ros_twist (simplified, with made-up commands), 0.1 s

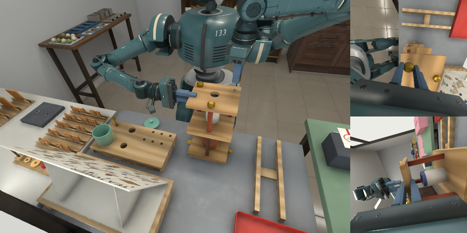R 354 13 1018, 1 100 0, 0 0 -100, 12. L 289 149 1081, 0 0 -100, 99 -17 0, 25. Base. Camera 851 144 1418, -66 -28 -69, -32 94 -7

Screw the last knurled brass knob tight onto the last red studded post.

right_twist: {linear: {x: 0.000, y: 0.000, z: 0.000}, angular: {x: 0.00, y: 0.00, z: 0.00}}
right_gripper: {position: 0.000}
left_twist: {linear: {x: -0.001, y: 0.000, z: -0.021}, angular: {x: 0.00, y: 0.00, z: 0.00}}
left_gripper: {position: 0.014}
cmd_vel: {linear: {x: 0.000, y: 0.000}, angular: {z: 0.00}}
